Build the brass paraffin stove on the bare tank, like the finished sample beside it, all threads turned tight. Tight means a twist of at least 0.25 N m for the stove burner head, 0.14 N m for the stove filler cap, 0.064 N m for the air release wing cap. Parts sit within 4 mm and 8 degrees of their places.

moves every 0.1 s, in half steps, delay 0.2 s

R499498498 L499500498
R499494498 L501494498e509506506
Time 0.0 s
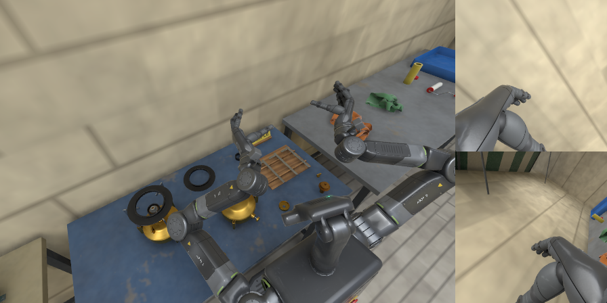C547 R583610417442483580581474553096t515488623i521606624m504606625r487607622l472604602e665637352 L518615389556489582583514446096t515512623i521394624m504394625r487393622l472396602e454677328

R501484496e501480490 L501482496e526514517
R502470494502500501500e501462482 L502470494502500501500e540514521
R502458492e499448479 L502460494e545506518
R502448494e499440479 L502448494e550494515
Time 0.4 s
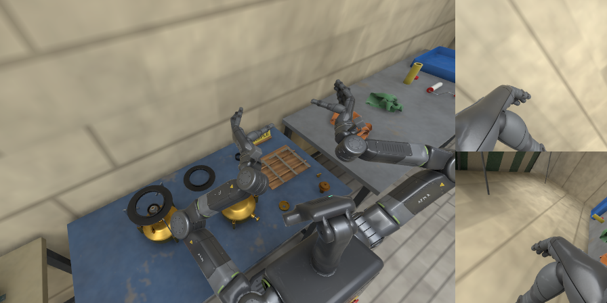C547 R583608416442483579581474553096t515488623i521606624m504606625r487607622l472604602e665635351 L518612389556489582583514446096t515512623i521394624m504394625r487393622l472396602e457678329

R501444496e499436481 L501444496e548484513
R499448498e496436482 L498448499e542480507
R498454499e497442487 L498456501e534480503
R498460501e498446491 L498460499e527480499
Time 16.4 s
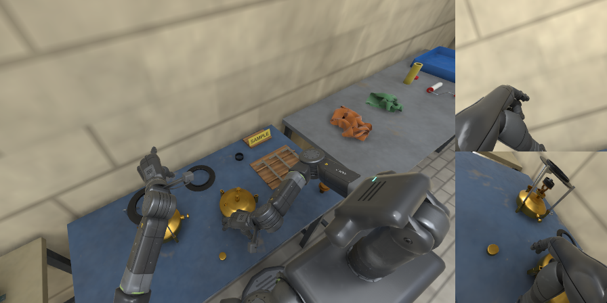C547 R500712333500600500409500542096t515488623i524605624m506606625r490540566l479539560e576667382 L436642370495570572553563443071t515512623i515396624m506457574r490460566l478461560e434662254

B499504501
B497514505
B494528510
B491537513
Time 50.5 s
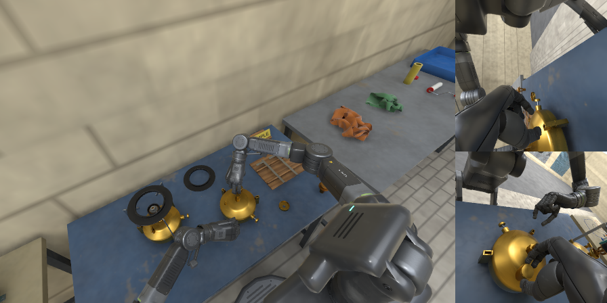C547 R503710385500600499470499405027t515524625i524566626m506567625r490540566l479539559e576657380 L494711340521570568403506524014t515473624i515433625m506456575r490459566l479461560e429678246

R502500501501524498500t501511498i499496499m500499499r500500497l501500497e527496505
R503500500500546500500t500508498i499495499
R501498498500566500500t501507499r500500497l501500497
R501498498500578500500i499494499r500500497l501500497e581500507
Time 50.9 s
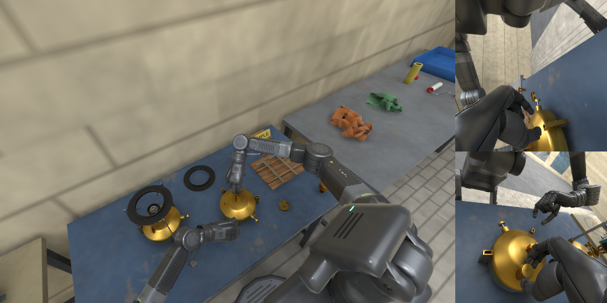C547 R503710385500600500464500407025t515527624i524566625m506566624r490540565l479539558e578656381 L494711340521570568403506524014t515473624i515433625m506456575r490459566l479461560e429678246

R501498498502582501500t503504500i499496499
R501500498502584501500m500501500r500501497l500501498
R501500498499586502500
R501498498499584502500i500497499e548472503
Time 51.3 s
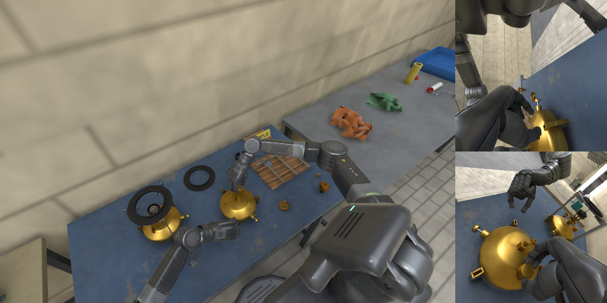C547 R503710385500600501423501436024t514526624i524566626m506565625r490540561l480539555e593656382 L494711340521570568403506524014t515473624i515433625m506456575r490459566l479461560e429678246

R500498497499580502500t503506499r499501500l500501500
R500498497499580502500t503508498i500496499m500499499r499501499e524500497
R500500497500580500500t503509498m500498499l500501499
R500500497500580500500t503510497i499494498m500497499r500501498l500501498
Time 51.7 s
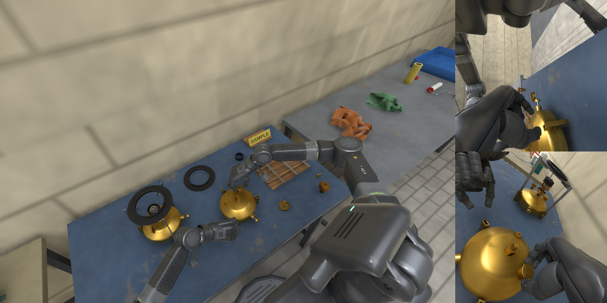C547 R503710385500600500400500497025t514526625i524565625m506566625r490541559l479540554e605653383 L494711340521570568403506524014t515473624i515433625m506456575r490459566l479461560e429678246

R498498499500584500500t503511497i498493498r500501498
R498498499500586500500r500501498
R498498499500586500500t504511498l500500499
R498498499500586500500r500501499
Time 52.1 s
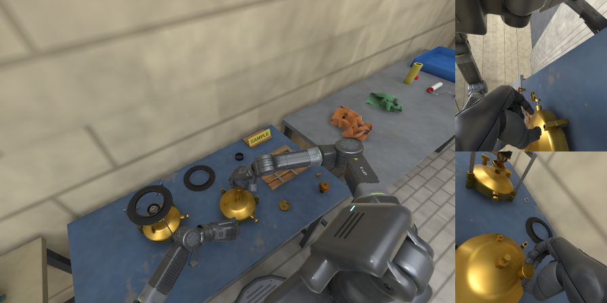C547 R503710385500600500415500552023t514527624i524566625m506564624r490542557l478542552e602657382 L494711340521570568403506524014t515473624i515433625m506456575r490459566l479461560e429678246

R498498499501586498500
R500498500500586497500e420512494
R500500500500586497500e419506493
R500498500500586497500
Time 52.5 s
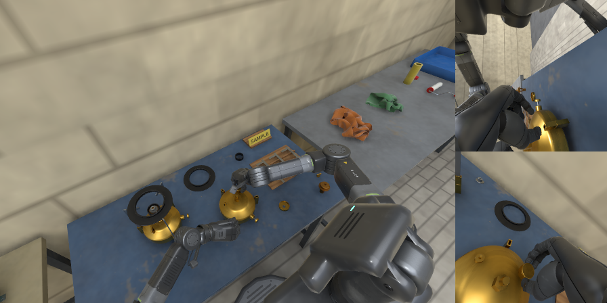C547 R503710385499600500459500591023t514527624i523566625m506565624r490543556l478542551e589661381 L494711340521570568403506524014t515473624i515433625m506456575r490459566l479461560e429678246

R500498500500574497500e431510485
R501498498500560497500e445492489
R503498500501536498500
hold
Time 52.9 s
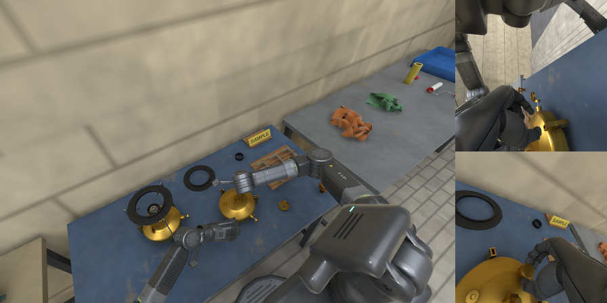C547 R503710385500600500507500600023t514527624i523566625m506564624r490543556l478542551e578663379 L494711340521570568403506524014t515473624i515433625m506456575r490459566l479461560e429678246

R503498500498504499500t504507498i500495499m500499500
hold
hold
hold
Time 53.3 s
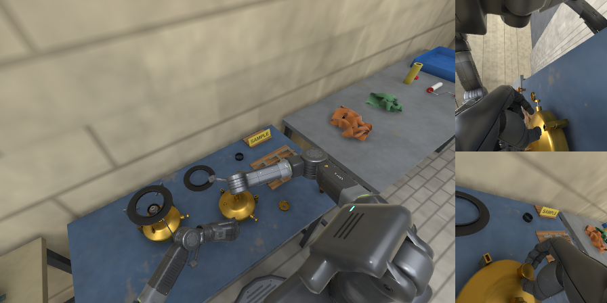C547 R503710385500600500523500597023t515527624i524566625m506564624r490543556l478542551e574662378 L494711340521570568403506524014t515473624i515433625m506456575r490459566l479461560e429678246

hold
R497498500t501504499i499497499e495488503 L500504503500502500500
R496498499t500501500i500499500m500500499e492480503 L501512508
R496496499t500499500i500501500m500501500e492480503 L501522514499504502500
R497494497500496500500t501498500i500502500m500502500e499482504 L500530518499506502500
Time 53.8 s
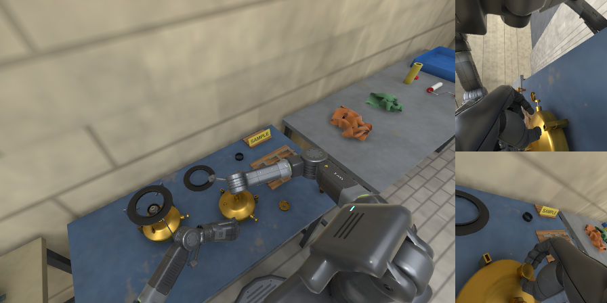C547 R503710385500600500524500597024t515526624i524566625m506564624r490543556l478542551e573660379 L494711340522570568403506524014t515473624i515433625m506456575r490459566l479461560e429679247

R498498499500474500500t501498500i500502500m500502500e519484509 L500534518500506500500
R501498498500448500500t500497500i500503500m500503500 L500532518500504500500
R503498500500424500500i500503500m500503500 L502528515
R503500500500406500500 L505524512500502500500
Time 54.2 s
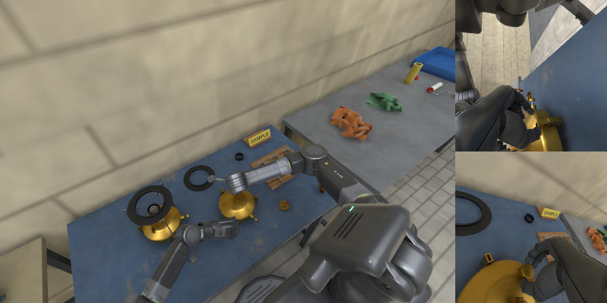C547 R502710385500600500517500599028t516524624i524568626m506567624r490543556l478542551e574657380 L493717344524570567404506527014t515473624i515433625m506456575r490459566l479461560e431681250

R503500500499396502500i500502500r500499501l500499501 L505514510
R503498500499394502500m500501501r500500503 L503508505t500496500i500501500
R503498500500396500500m500502501r500499504l501498505 L502504501t500494500i500504500
R500498500502398501500r500499503l501499504e560472502 Lt500494500
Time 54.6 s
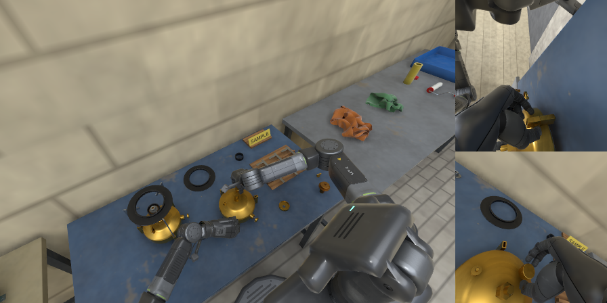C547 R502710385501600500455500589033t516522624i524571626m506570624r490543556l478541551e590654383 L494722346525571566405506529014t515473624i515433625m506456575r490459566l479461560e433684252

R500500500499408502500r500497504l501498504e538466502 Lt500495500i500504500
R500498500499418502500r500498504l501500504 L500498500t500495500i500504500
R500498500499424502500 Lt500495500i500504500
R499498502499426502500r500500502l500500503 Lt500495500i500504500
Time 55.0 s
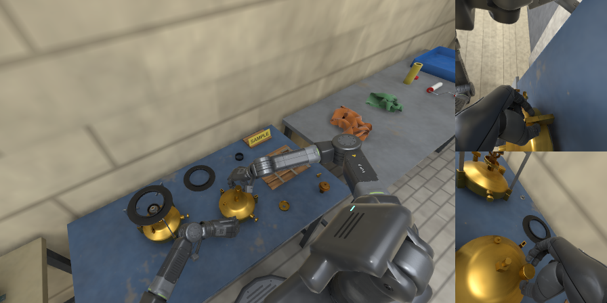C547 R502710385501600501408501538035t516522624i524572626m506572625r490541561l478539556e602649383 L494723347525570566405506529006t515467625i515437625m506457574r490459566l479461560e433684253

R500498503499428502500r500500502 Lt500500499i500504500
R500498500500424500500r500500502l500500501e476538497 Lt500501499i501504500
R500500497500414500500e460554494 Lt500495499i500502500
R500500497500406500500 Lt501490498i501505498m500500498r500500499l500500499
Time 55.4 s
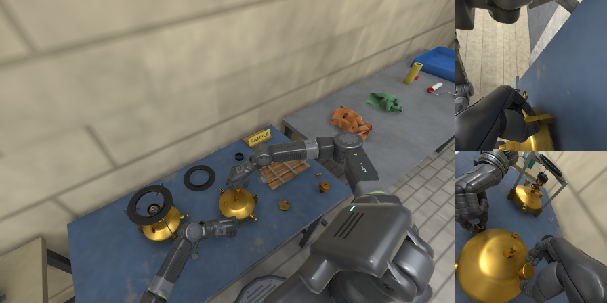C547 R502710385500600500401500486035t516522624i524572626m506572625r490540565l479539559e601648383 L494722347525570567404506529001t515465625i516441625m506457574r490459566l479461560e433684253

R500500497500400500500 Lt501485496i501508497m500500497r500500497l501500497
R500500497500400500500t499503500i499496500m500496500 Lt501485495i502510496m500500497
R501502498499412502500t499504500i499494500m500495500 Lm500500497r500500497
R501500498500432500500t500504500i500494500m500495500e430490489 Lt501487496m500500497r500500497l501500498
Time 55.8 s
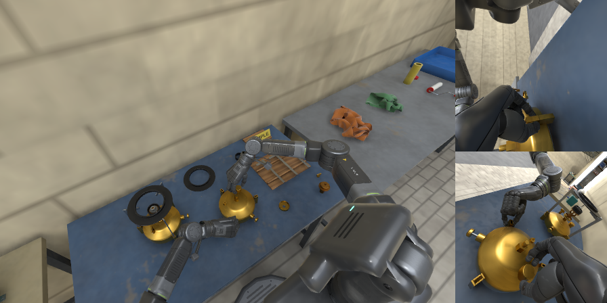C547 R502710385500600500429500430035t516522624i524572626m506572625r490540566l479539560e590656382 L494722347525571567404506529000t515464625i516442625m506456573r490459565l479461559e433684253

R501500498502462501500t500504500i500494500m500495500 Lt501488496m500500497l500500498e496492502
Rt500502500i500499500m500499500 Lm500500497r500500497l500500498
Rt500506499i499498499m500498499r500500499l500500498 Lm500500497r500500497l500500498
R503500500501506498500t500510497i499496498m500496498r500500497l501500497
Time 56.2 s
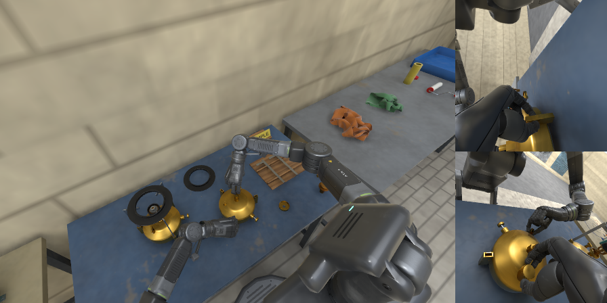C547 R502710385499600500470499404026t515525624i524566626m506566626r490540566l479539560e576655380 L494722347525570566404506529000t515462624i516441625m506456569r490460561l479461556e433684253

R503500500501522498500t500511497 Lm500500497r500499497l500499498
R501500498500542500500t500511497i500494498m500494498r500500497l501501497
R501498498500564500500t501511498i500494499r500500497
R503498500500578500500l500500498 Li501511496m500499498r499499499l500499499
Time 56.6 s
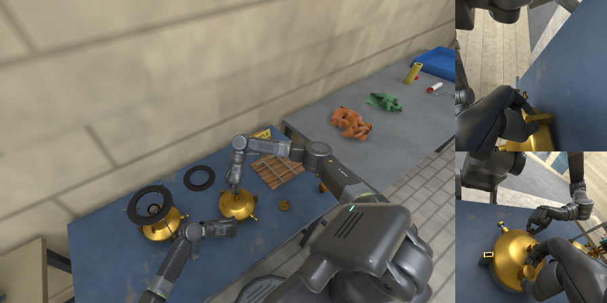C547 R502710385500600500465500406024t515527624i523565625m506566625r490540563l479539557e577655381 L494722347525570566404506529000t515462624i516441625m506456566r491460558l479460553e433683253

R502498501500584500500t502511498r500500497l500500498e581492507
R502500501500584500500
R502500501502584501500r500501497l500501498 Lm500500499r500499499l500499499
R503500500502584501500
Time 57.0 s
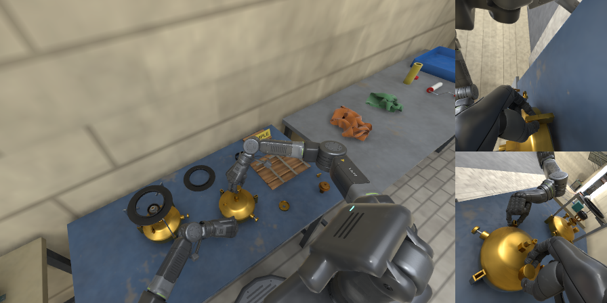C547 R502710385500600500424500435023t514527624i524565625m506566625r490540560l479540555e592656382 L494723347525570566404506529000t515462624i516441625m506455564r490458557l478459552e433684253

R503500500499582502500
R501500498499578502500t502510498r500501498l500501498
R500500500500578500500
R500498500500578500500
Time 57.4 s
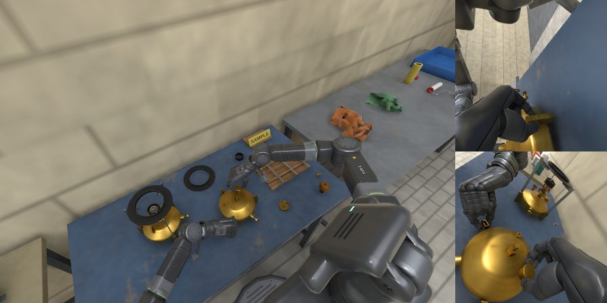C547 R502710385500600500401500489023t515527624i524565625m506566625r490541558l479541553e602652383 L494723347525570566404506529000t515462624i516441625m506455563r490458556l478458551e433684253

R500500500500580500500t502511497r499502499
R500500500500584500500
R500498500500586500500
R500498500500584500500
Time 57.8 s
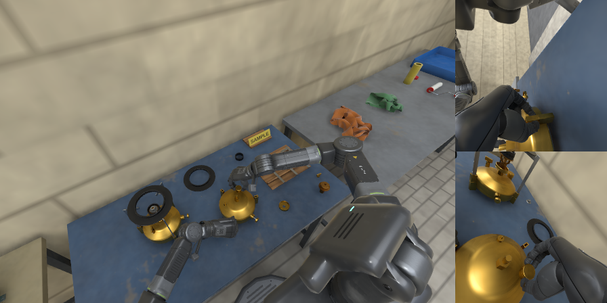C547 R502710385500600500409500542023t515527624i524564625m506565625r490542556l478541551e602652383 L494723347525571566404506529000t515462624i516441625m506455563r490458556l478458551e433684253

R500500500500586500500
R500500500500586500500
R500498500501584498500e424516489
R500500500501584498500
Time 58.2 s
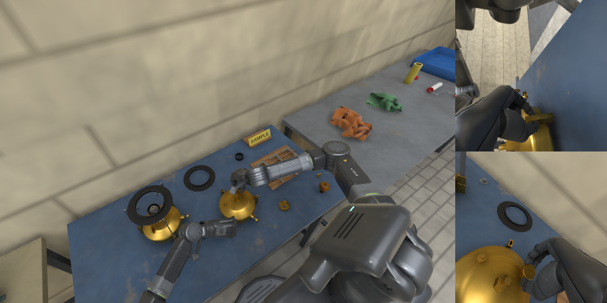C547 R502711385500600500450500587023t515526624i524564625m506565625r490543556l478542551e592658382 L494723347525571566404506529000t515462624i516441625m506455563r490458556l478458551e433684253

R501500498498576499500
R501500498498562499500e445506487
R501498498498538499500
R500498497501516498500
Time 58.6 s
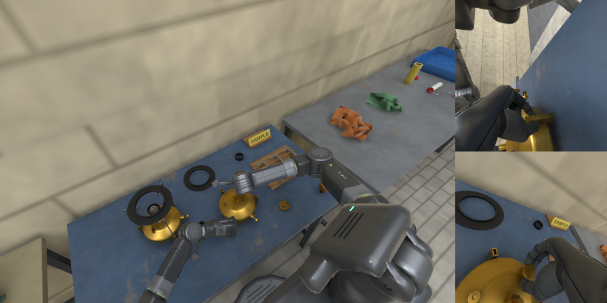C547 R502711385500600500511500599023t515527624i524564625m506565625r490543556l478542551e575662379 L494723347525570566404506529000t515462624i516441625m506455563r490458556l478458551e433684253

R501498498500504500500
hold
Rt503510498
Rt501505499i499498499m500498499e497488503
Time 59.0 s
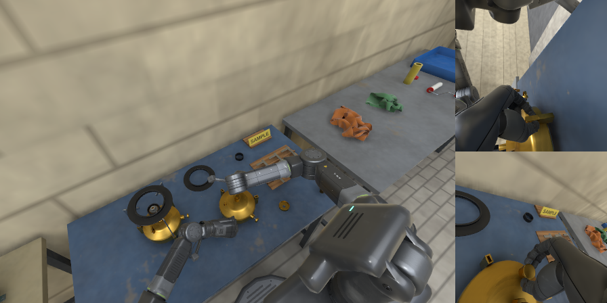C547 R502710385500600500523500597023t515527624i524564625m506565625r490543556l478542551e573662378 L494723347525571566404506529000t515462624i516441625m506455563r490458556l478458551e433684253

R503498497t500499500i500501500m500501500
R503496497i500501500m500501500e499482504
Rt500498500i500501500m500501500e499480504
R501496498500482500500t500498500i500502500m500502500
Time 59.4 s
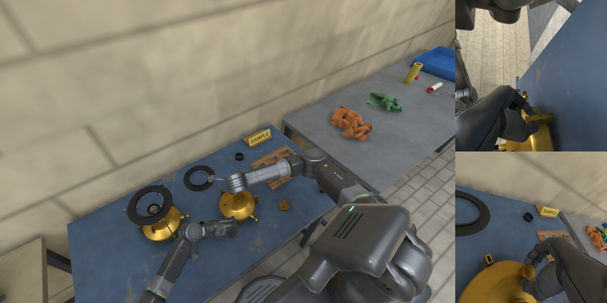C547 R502710385500600500523500597025t515526624i524565625m506566625r490543556l478542551e573660379 L494723347525570566404506529000t515462624i516441625m506455563r490458556l478458551e433684253

R501498498500458500500t500496500i500504500m500504500
R503498500500430500500t500497500m500504500
R502498501500410500500i500504500r500499502l500499501
R502498501500398500500r500498504l500499504 Lt501489497i502512496
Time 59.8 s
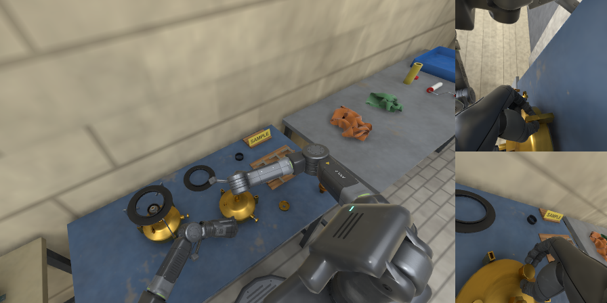C547 R502710384500600500510500600030t515524624i524568625m506569625r490543556l478542551e576657380 L494723347525570566404506529000t515462624i516441625m506455563r490458556l478458551e433684253

R501500498499394502500i499501500r500499503l500499503
R501498498499394502500r500499506l501499505
R503498500499396502500e568476501
R502498501500402503500r500500504l500500503
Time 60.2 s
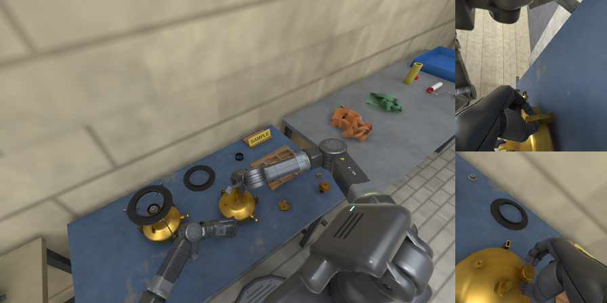C547 R502710384501600500444501583035t515522624i524572625m506572626r490541559l478540554e593654383 L494722347525570566404506529000t515463625i516442625m506455563r490458556l478458551e433684253

R502500501500414503500r500500502l500500502
R499498502499422502500r500500502
R499498502499426502500l501500501
R499498502500428503500l501500501
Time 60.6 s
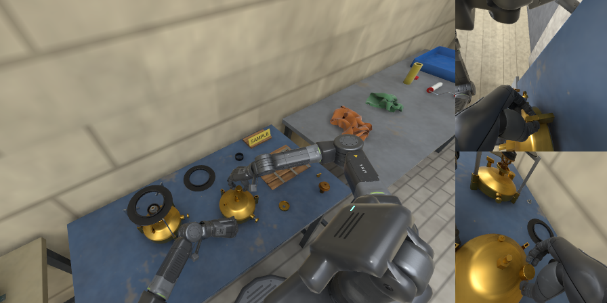C547 R503710384501600501404500528035t515522624i524571625m506572626r490541564l478540558e603649383 L494722347525570567404506529000t515463625i516442625m506455563r490458556l478458551e433684253

R500498500502426501500r500499501
R500498497500418500500l500499501e460542497
R500500497500410500500
R500502497500400500500
